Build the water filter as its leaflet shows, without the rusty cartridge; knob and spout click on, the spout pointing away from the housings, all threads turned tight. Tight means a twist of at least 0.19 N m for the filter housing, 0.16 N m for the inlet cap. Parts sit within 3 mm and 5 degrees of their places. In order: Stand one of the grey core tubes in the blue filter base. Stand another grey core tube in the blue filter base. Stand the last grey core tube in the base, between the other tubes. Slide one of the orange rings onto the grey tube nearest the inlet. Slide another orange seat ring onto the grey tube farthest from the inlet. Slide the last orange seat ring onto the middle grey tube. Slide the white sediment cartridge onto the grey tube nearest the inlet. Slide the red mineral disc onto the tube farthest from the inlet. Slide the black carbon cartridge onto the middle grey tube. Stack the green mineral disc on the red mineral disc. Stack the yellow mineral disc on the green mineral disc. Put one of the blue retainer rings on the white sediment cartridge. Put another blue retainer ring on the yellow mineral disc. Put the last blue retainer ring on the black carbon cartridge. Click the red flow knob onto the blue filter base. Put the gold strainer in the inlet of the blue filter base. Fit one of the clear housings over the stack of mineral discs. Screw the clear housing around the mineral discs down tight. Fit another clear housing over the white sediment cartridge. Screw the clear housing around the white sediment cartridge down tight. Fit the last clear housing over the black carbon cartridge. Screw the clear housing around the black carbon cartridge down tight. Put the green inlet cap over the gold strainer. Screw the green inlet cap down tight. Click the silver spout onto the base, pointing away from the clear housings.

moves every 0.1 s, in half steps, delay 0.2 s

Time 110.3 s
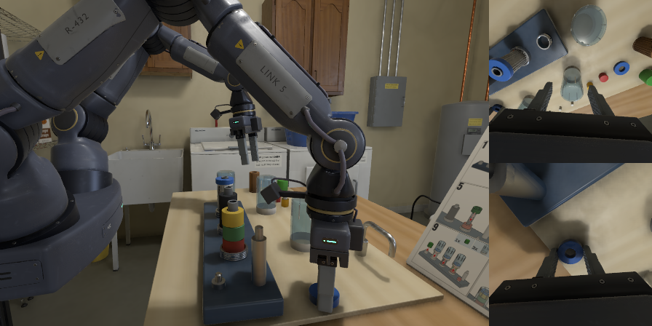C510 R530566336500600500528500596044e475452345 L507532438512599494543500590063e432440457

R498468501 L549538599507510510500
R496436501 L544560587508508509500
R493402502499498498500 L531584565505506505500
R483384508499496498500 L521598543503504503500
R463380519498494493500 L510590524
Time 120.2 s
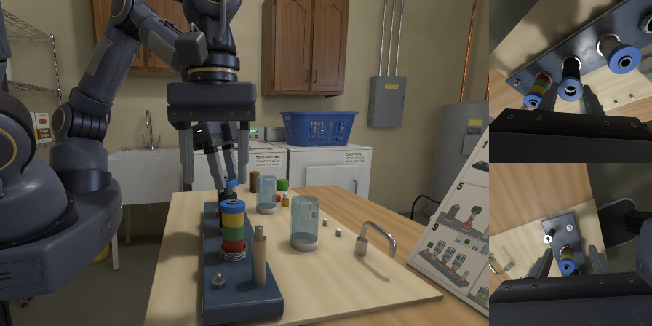C510 R490521336500600500400500502063e424424317 L491534379519598490546500589043e429435427

L494506500513500527500
L496504501508500517500
R498498501
hold
hold
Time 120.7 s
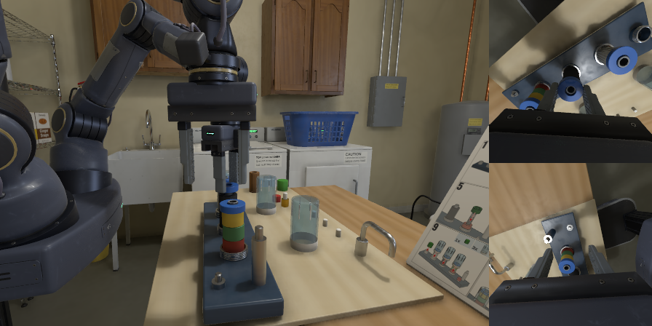C510 R490521336500600500400500502063e424424317 L491536379500600500546500589043e436441422

hold
L498506501
L498512501
L497510503
hold
hold
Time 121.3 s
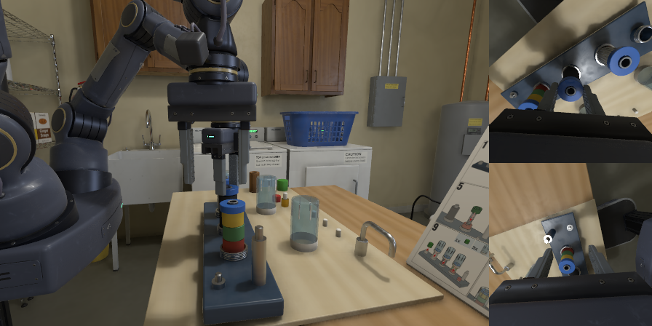C510 R490521336500600500400500502063e424424317 L491538379500600500546500589043e437442422

hold
R498498501500500500483 L498498499500500500520
L498498499500502500500
hold
hold
hold
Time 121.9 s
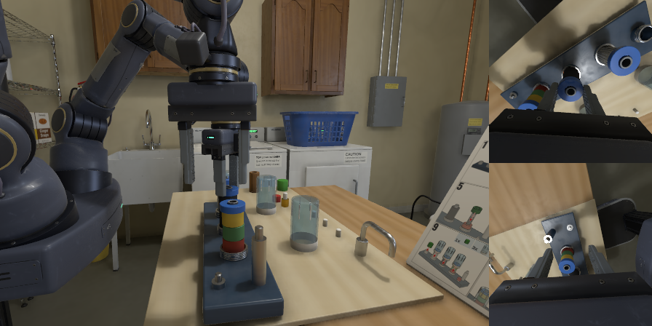C510 R490521336500600500400500502055e424424317 L491537379500600500547500588051e437442422

hold
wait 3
L497494503
L498472506500498500500
L497450512500496500500
L493450540500488500500
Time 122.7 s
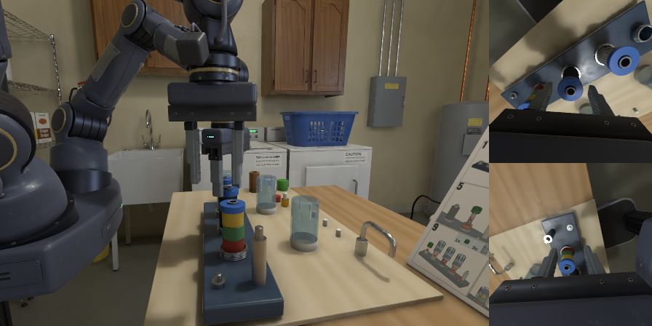C510 R490521336500600500400500502046e424424317 L491535379500600500546500589063e436441423

R498498506 L487464573500480500500
R505502533502500501500 L485480604500472500500
R515504563504500499500 L483486618500468500500
R527506595506500500500 L482490622500466500500
R534508616508500500500e554502567 L482488622500466500500
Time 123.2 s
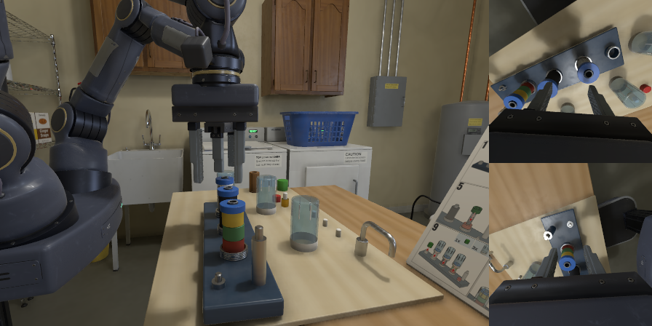C510 R492522342500600502400500502046e427423320 L488527399500600500529500596063e428434435

R537510627509500498500 L482488620500466500500
R537508631509500498500 L483488624500466500500
R536508629511500499500 L481490624502466501500
R538508629511500499500 L482490622502466501500
R538510629511500499500 L482490622500466500500
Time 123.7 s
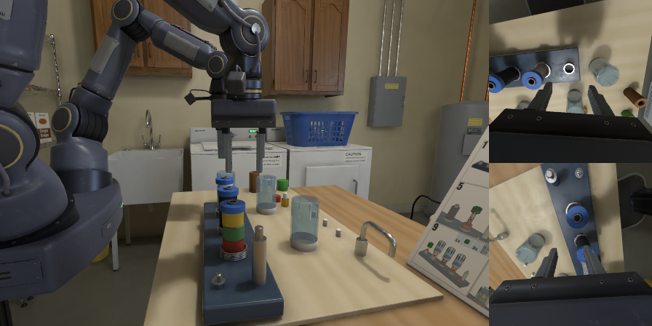C510 R501524374500600509400500503046e441426338 L485525430501600499498501600063e417429449

R537510627511500499500 L482490613500468500500
R538510629511500499500 L483490595502474501500
R538508627511500499500e542544579 L489492568502480501500
R538508627511500499500 L494496536
R539508626511500499500 L497498512
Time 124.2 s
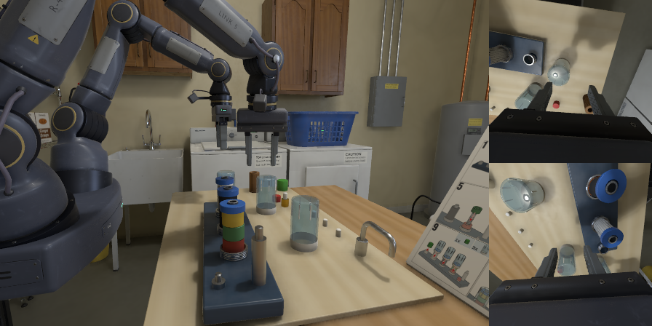C510 R511527404500599516400500502046e451432353 L481523455501600500474500597063e411428456

R539510626511500499500
R541514624511500499500
R537530619511500499500
R535554610511500499500
R526584584509500498500
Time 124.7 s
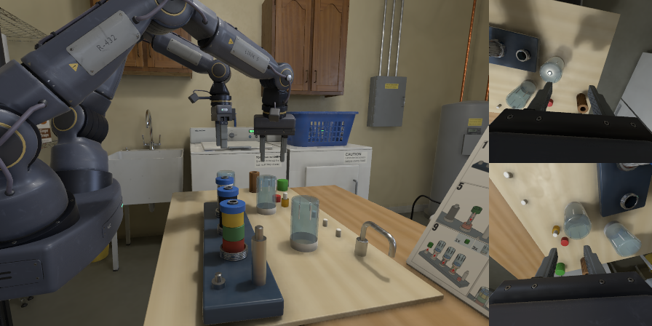C510 R522532440500597525400499502046e464453377 L481522458501600500471500596063e410428458

R520602555507502498500
R511598526
R505570505
R501540496
hold
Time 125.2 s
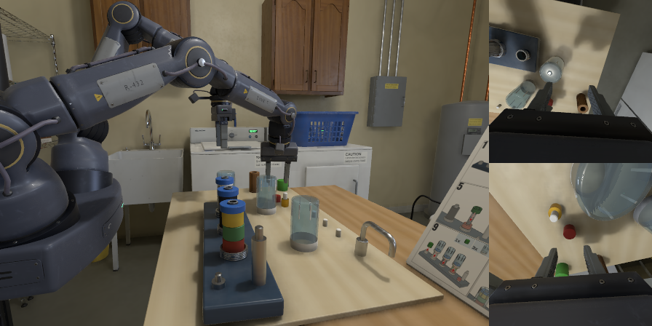C510 R526554454500596529400500503046e470473387 L481523458501600500471500596063e410428458

hold
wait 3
L501500496
R499498496
hold
hold
